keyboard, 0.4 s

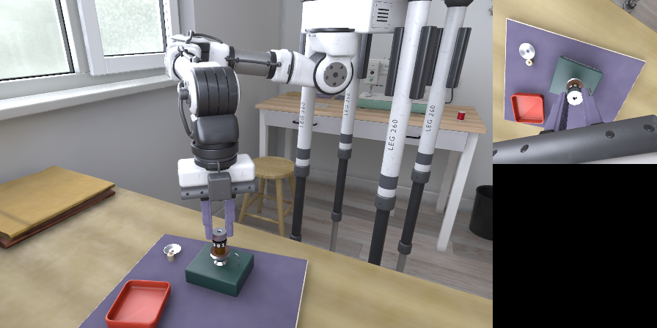R -46 296 438, 0 100 1, 98 0 21, 22. Camera 399, 0 38 92, 100 0 0

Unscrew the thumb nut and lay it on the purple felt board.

> a1 q48 x8
